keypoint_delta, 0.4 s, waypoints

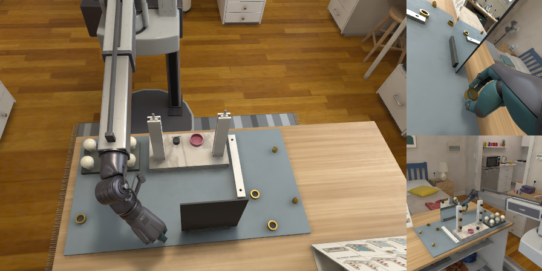R -106 909 245, 1 100 0, 82 -1 -57, 25, tips 15 26 122, 24 66 123, 6 66 123, -8 28 66, -17 31 57. Base. Camera 973, 4 83 56, 100 -5 0

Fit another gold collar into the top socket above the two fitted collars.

R497404546559500473531488489t500515496i499494499m500492498r500501498l500500500 B500500500
